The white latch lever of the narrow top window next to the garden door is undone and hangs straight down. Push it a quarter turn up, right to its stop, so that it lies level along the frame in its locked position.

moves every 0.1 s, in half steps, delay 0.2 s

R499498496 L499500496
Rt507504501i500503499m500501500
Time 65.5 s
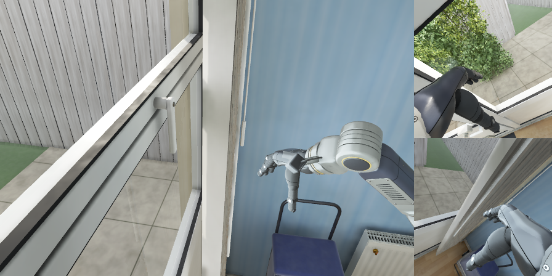C533 R544615375486599505458490590096t515488623i521606624m504606625r487607622l472604602e624615353 L484615272492599511598510482096t515512623i521394624m504394625r487393622l472396602e569615275

Rt537527501i501509496m500509499r500504499
Rt557557487i503525486m500522495r499513495l497504497
Rt548581466i505530479m500538483r497528485l494509493
Rt508585454i504526478m500534480r496530480l490516486
Rt484558465i503515485m501520484l491516485
Ri501505495m501508492r498509492l495507493
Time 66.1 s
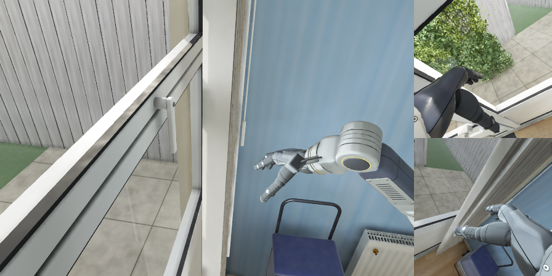C533 R544615375486599505458490590062t580559601i525632609m504640614r485629611l468609599e624614353 L484615272492599511598510482096t515512623i521394624m504394625r487393622l472396602e569615275

Rt488509496i501503497m500501499l498502497
Rt496497505i501494506m500470520r500488510l499498501
Rt493490512i502483513m500415517r503443522l502474514
Rt486483515i502476517m501395473r506403495l511434505
Rt478481514i502486509m501428443r506414452l516424470
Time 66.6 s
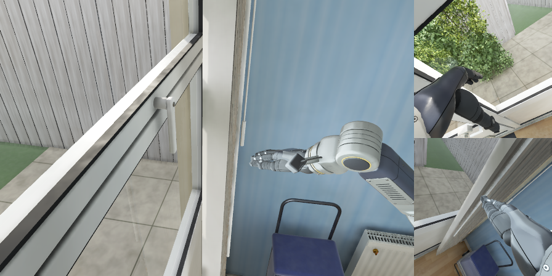C533 R544615375486599505458490590019t557599580i527636605m504631619r483634608l461616593e624614353 L484615272492599511598510482096t515512623i521394624m504394625r487393622l472396602e569615275

Rt482490505i501488506m501476449r502458440l511453450
Rt490494502i500492503l506489464
Rt497498499m500501493l502501486
Rt500497500r500501497l501501495
R495496495502498502500t500498500
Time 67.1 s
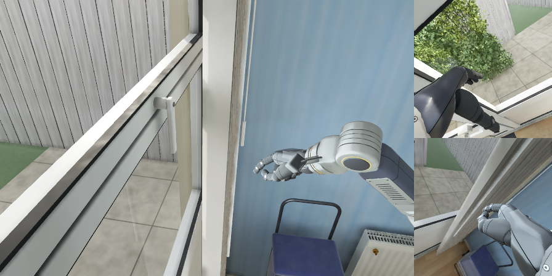C533 R544615375486599505458490590000t533580594i529611621m506540566r490537561l477537558e624614353 L484615272492599511598510482096t515512623i521394624m504394625r487393622l472396602e569615275

R485492495505496507500m500500499
R469484492512494512500
R451476491517490519500
R441470489520486526500
R441470489520486526500
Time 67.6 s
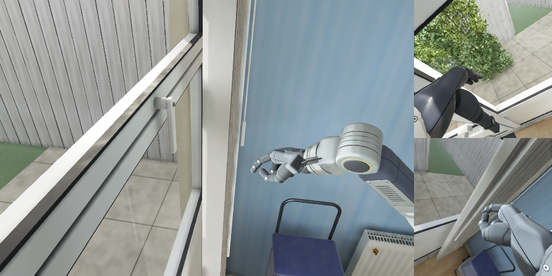C533 R539612375479597510456482588000t533578594i529610621m505540564r490538559l478538555e622616354 L484615272492599511598510482096t515512623i521394624m504394625r487393622l472396602e569615275

R441468487520486526500
R442468486520486526500e486522500
R444468486521488528500e484522497
R444468486521488528500
R444468484520486526500
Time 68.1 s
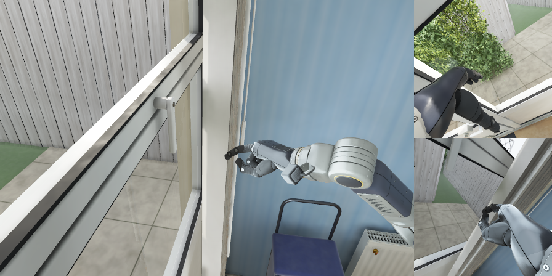C533 R522604373454586523453455576000t533578594i529610621m505540564r490538559l478538555e617622354 L483615272492599511598510482096t515512623i521394624m504394625r487393622l472396602e569615275

R444468484520486526500
R454474486518488522500
R470482488513492517500
R485488493506496509500
R495494495
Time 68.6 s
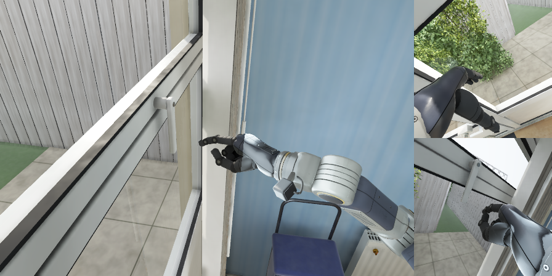C533 R508595371434569530457433561000t533578594i529610621m505540564r490538559l478538555e611629353 L483615272492599511598510482096t515512623i521394624m504394625r487393622l472396602e569615275

hold
hold
hold
hold
hold
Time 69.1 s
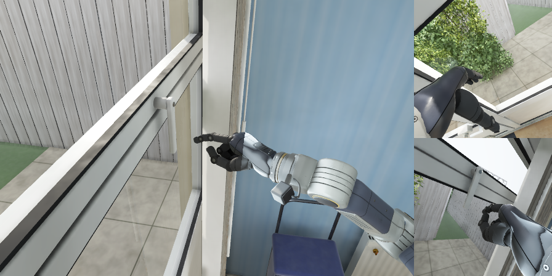C533 R506594370432567530459431559000t533578594i529610621m505540564r490538559l478538555e611630353 L484615272492599511598510482096t515512623i521394624m504394625r487393622l472396602e569615275

R497498493
hold
hold
R497498495
R486496498
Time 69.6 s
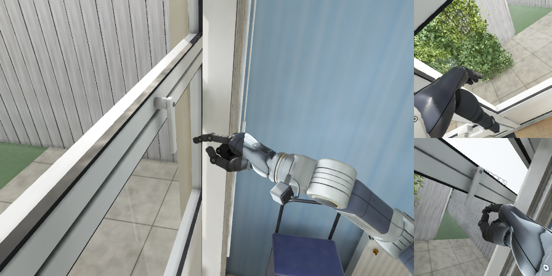C533 R506594370432567530459431559000t533578594i529610621m505540564r490538559l478538555e610630353 L483615272492599511598510482096t515512623i521394624m504394625r487393622l472396602e569615275

R471494501e481488507
R457494504e470482509
R450492505
R454492494
R467494482502500502500
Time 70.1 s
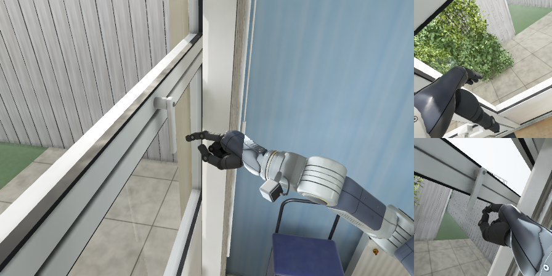C533 R499593372432567530458431559000t533578594i529610621m505540564r490538559l478538555e604626354 L484615272492599511598510482096t515512623i521394624m504394625r487393622l472396602e569615275

R478500464503498505500
R487500447503496507500
R489494435503494507500
R486486430504494509500e480498498
R484474432504494509500e476492500
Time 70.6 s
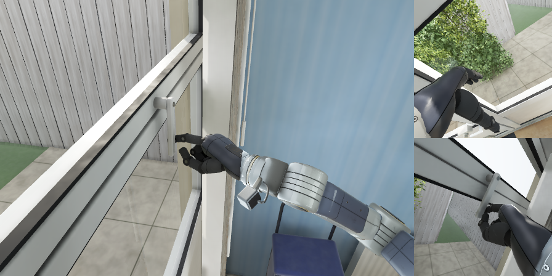C533 R492593364429564530460429558000t533578594i528610621m505540564r490538559l478538555e597628354 L484615272492599511598510482096t515512623i521394624m504394625r487393622l472396602e569615275

R485462438504492509500
R487456449504492509500i502499501
R489452459505494507500
R491454472503496505500
R495462483503496505500i502501499
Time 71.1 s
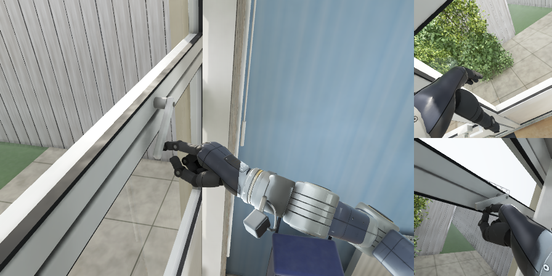C533 R489585350423557527463424554000t533578594i527609622m505540564r490538559l478538555e591625354 L484615272492599511598510482096t515512623i521394624m504394625r487393622l472396602e569615275

R498470487
R499478492502498502500i502502499e501484504
R499486494i502504499
hold
Ri502505498
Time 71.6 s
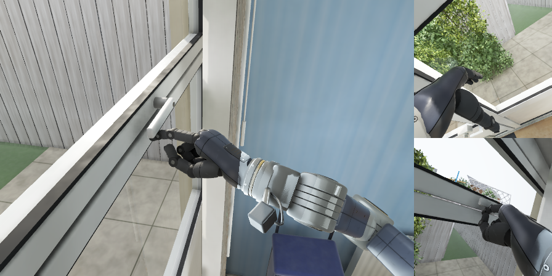C533 R487576347420554526464422551000t533578594i528605623m505540564r490538559l478538555e588619354 L483615272492599511598510482096t515512623i521394624m504394625r487393622l472396602e569615275

hold
R501498494
R503508494i503507497
R507522493500500498500i503509497
R520536491499500494500i502509496
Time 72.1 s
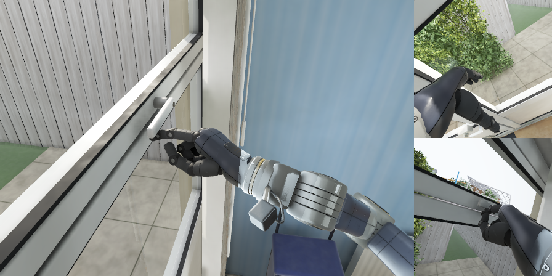C533 R487576347420554526464422551000t533578594i528605623m505540564r490538559l478538555e588620354 L483615272492599511598510482096t515512623i521394624m504394625r487393622l472396602e569615275

R534548490497500491500i499502499
R547558488496500487500i498497501e547528500
R555562487495500485500
R555558487495500485500
R547550486496500487500
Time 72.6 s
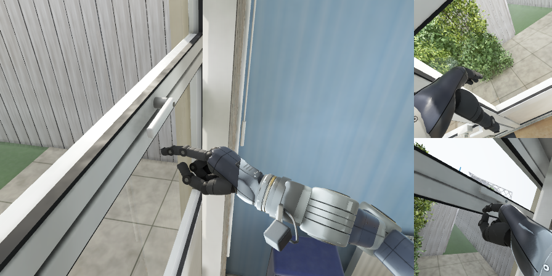C533 R496589344424560524458426553000t533578594i529611621m505540564r490538559l478538555e598628354 L483615272492599511598510482096t515512623i521394624m504394625r487393622l472396602e569615275

R535538488498500489500
R522526490497500491500
R509512494
hold
hold
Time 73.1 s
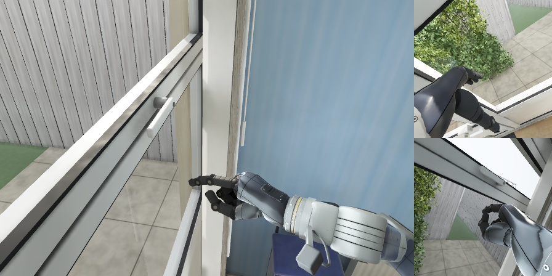C533 R506600342430567523452432555000t533578594i529610621m505540564r490538559l478538555e605633352 L484615272492599511598510482096t515512623i521394624m504394625r487393622l472396602e569615275

hold
hold
hold
hold
hold
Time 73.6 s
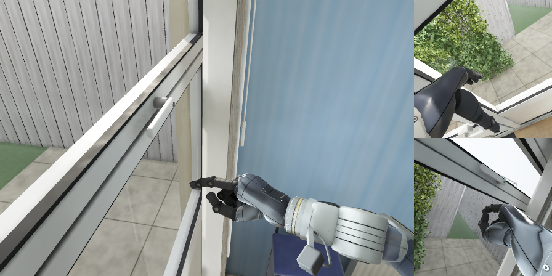C533 R506600342430568522452432555000t533578594i529610621m505540564r490538559l478538555e605633352 L483615272492599511598510482096t515512623i521394624m504394625r487393622l472396602e569615275

hold
hold
hold
hold
hold
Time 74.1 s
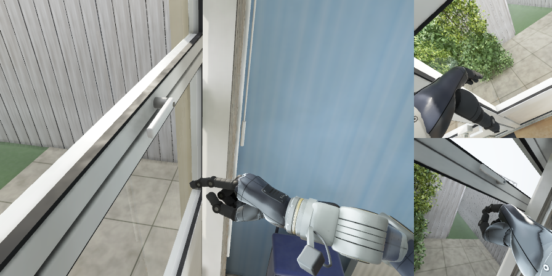C533 R506600342430568522452432555000t533578594i529610621m505540564r490538559l478538555e605632352 L483615272492599511598510482096t515512623i521394624m504394625r487393622l472396602e569615275

hold
hold
hold
hold
hold
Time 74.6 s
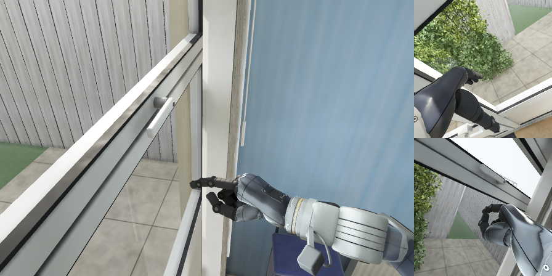C533 R506600342430568522452432555000t533578594i529610621m505540564r490538559l478538555e605632352 L483615272492599511598510482096t515512623i521394624m504394625r487393622l472396602e569615275

done
